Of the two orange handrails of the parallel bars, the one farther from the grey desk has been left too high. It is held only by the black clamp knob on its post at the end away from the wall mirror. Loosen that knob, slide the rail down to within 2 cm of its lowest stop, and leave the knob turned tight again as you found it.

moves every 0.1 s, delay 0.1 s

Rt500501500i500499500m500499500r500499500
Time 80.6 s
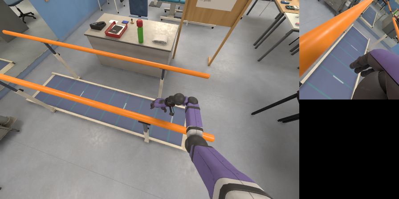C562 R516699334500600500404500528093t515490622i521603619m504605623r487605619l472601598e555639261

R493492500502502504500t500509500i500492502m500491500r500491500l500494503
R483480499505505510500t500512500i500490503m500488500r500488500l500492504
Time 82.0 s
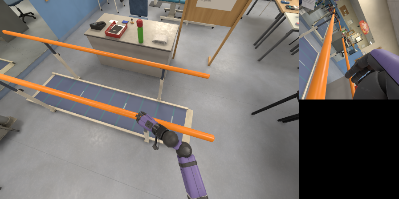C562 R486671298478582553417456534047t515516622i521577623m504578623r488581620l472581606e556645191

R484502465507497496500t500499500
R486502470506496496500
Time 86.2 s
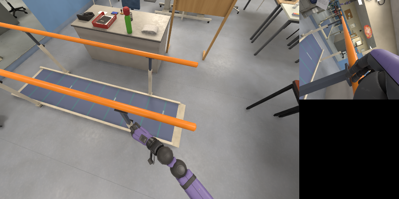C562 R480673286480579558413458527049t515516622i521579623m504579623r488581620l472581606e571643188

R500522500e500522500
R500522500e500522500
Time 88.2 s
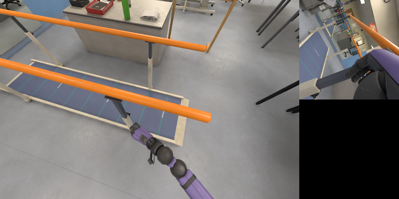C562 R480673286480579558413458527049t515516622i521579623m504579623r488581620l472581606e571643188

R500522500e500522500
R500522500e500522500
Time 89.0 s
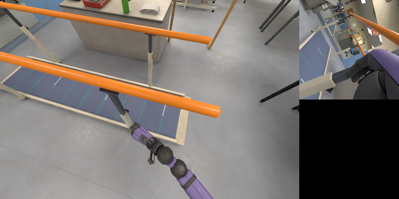C562 R480672286480579558413458527049t515516622i521579623m504579623r488581620l472581606e571643188

R500508500e500508500
R500504500e500504500
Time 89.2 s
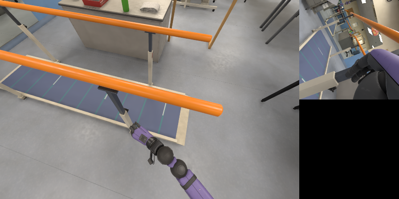C562 R480671286480579558413458527049t515516622i521579623m504579623r488581620l472581606e571642188

hold
hold
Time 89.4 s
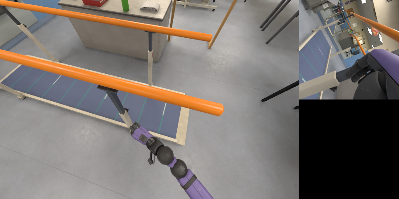C562 R480671286480579558413458527049t515516622i521579623m504579623r488581620l472581606e571642188

hold
R500503500
R500508500e500508500
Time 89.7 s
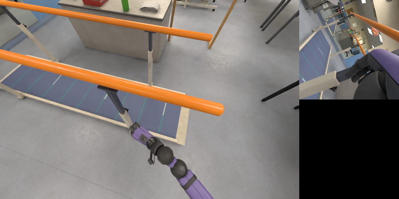C562 R480671286480579558413458527049t515516622i521579623m504579623r488581620l472581606e571642188

R500516500e500517500
R500523500e500523500
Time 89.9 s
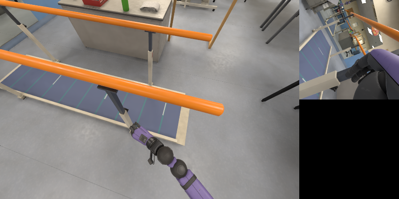C562 R480671286480579558413458527049t515516622i521579623m504579623r488581620l472581606e571643188

R500528500e500523500
R500527500e500522500
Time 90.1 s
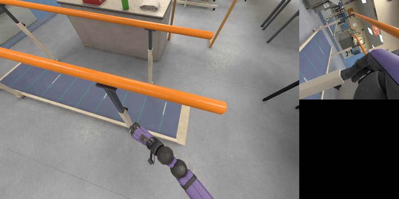C562 R480672286480579558413458527049t515516622i521579623m504579623r488581620l472581606e571643188

R500524500e500521500
R500521500e500521500
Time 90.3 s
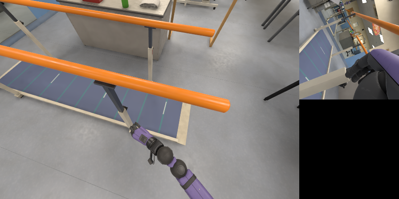C562 R480673286480579558413458527049t515516622i521579623m504579623r488581620l472581606e571643188

R500521500e500521500
R500520500e500521500
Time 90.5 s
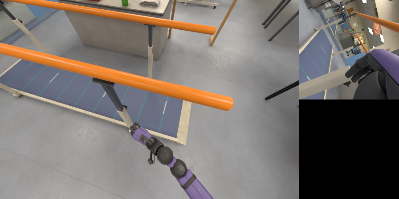C562 R480673286480579558413458527049t515516622i521579623m504579623r488581620l472581606e571643188

R500517500e500521500
R500510500e500516500
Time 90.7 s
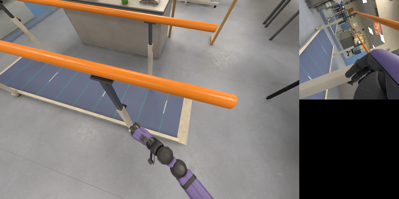C562 R480673286480579558413458527049t515516622i521579623m504579623r488581620l472581606e571643188

R500503500
hold
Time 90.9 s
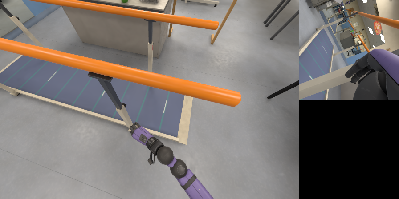C562 R480671286480579558413458527049t515516622i521579623m504579623r488581620l472581606e571642188

hold
hold
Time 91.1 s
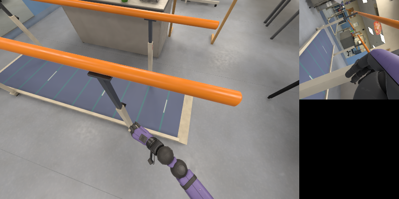C562 R480671286480579558413458527049t515516622i521579623m504579623r488581620l472581606e571642188

R503498513497501503500
R506495527494502505500
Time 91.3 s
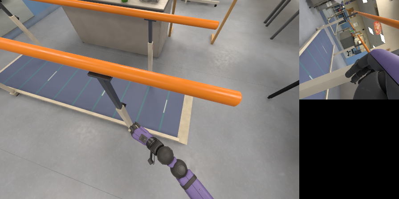C562 R480671286479579558413458527049t515516622i521579623m504579623r488581620l472581606e568642188

R507492537492503507500
R507492542491501508500
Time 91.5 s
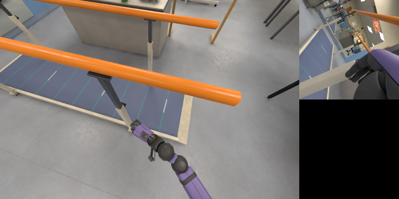C562 R482670293477581555416455531049t515516622i521579623m504579623r488581620l472581606e559645191

R510493547490499509500
R509492551489497510500
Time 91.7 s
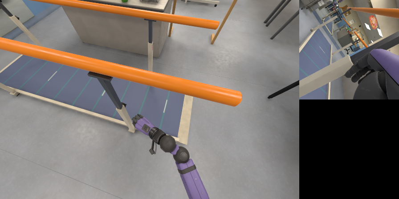C562 R483668302472582549419452534049t515516622i521579623m504579623r488581620l472581606e551648200

R505491551488495511500
R495488546488492509500
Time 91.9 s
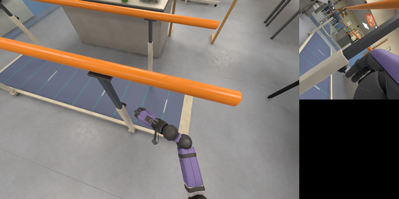C562 R485666313465584542422449536049t515516622i521579623m504579623r488581620l472581606e548650216

R485485540489490507500
R476484533491490505500
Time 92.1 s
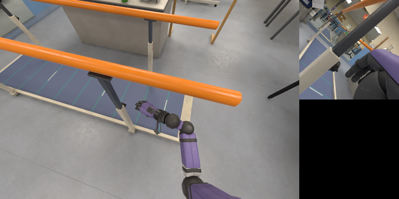C562 R483663322458585533423447536049t515516622i521579623m504579623r488581620l472581606e548649232

R472485527493490503500
R471486520495491502500
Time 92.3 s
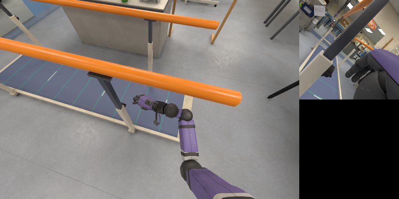C562 R478660328453585524422447534049t515516622i521579623m504579623r488581620l472581606e547646244

R473486516496492502500
R482491509498494501500
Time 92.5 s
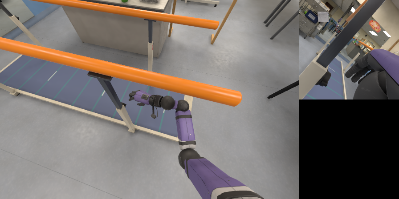C562 R472657332450585518421447530049t515516622i521579623m504579623r488581620l472581606e545643253

hold
hold
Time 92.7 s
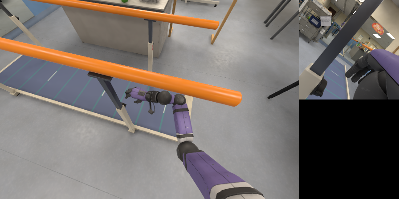C562 R468655333449585515420447528049t515516622i521579623m504579623r488581620l472581606e545642256

hold
R488504498495501497500
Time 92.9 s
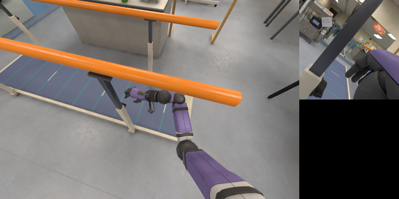C562 R468655333449585515420447528049t515516622i521579623m504579623r488581620l472581606e544642256

R475507496490500494500
R470509496490500494500
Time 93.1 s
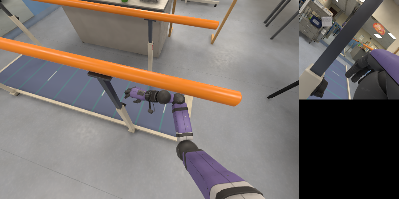C562 R466657332452587511418451531049t515516622i521579623m504579623r488581620l472581606e542640258

R474511499493500495500
R479513500495500497500
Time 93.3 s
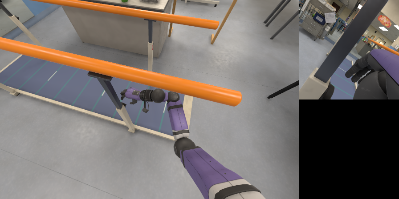C562 R460659331456589505417456534049t515516622i521579623m504579623r488581620l472581606e539639260

R482514501497500498500
R485513503
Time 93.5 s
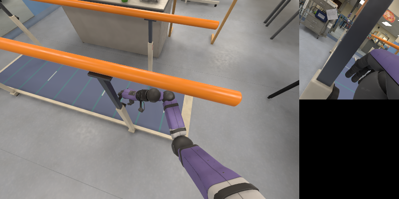C562 R455661331457590502416459535049t515516622i521579623m504579623r488581620l472581606e537638261

R488512503
R490510503
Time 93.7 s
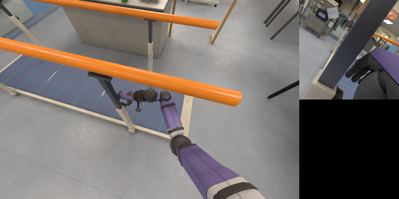C562 R452664332458591502415460535049t515516622i521579623m504579623r488581620l472581606e536638261

R492507503
R495504502
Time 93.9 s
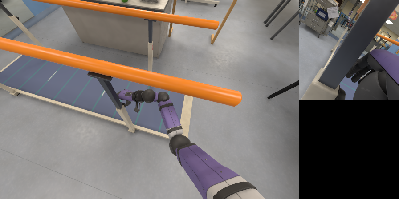C562 R450666333458591502415460535050t515514622i521579623m504579623r488581620l472581606e535638262

hold
Rt498502500
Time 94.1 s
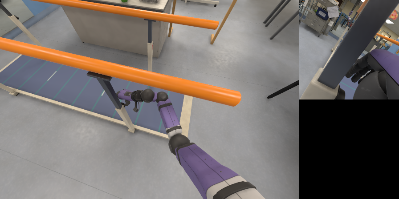C562 R450666333459591502415461535050t517514622i521579623m504579623r488581620l472581606e535637262

hold
R497504499500500502500t497503500
R498506497502500508500
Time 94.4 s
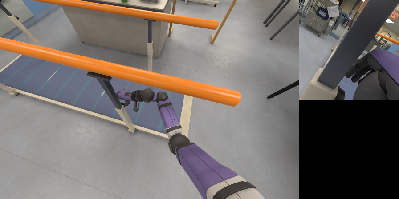C562 R450666333459591502415461535051t516514622i521579623m504579623r488581620l472581606e535637262

R499509496504501514500t497504500
R501513495506501516500
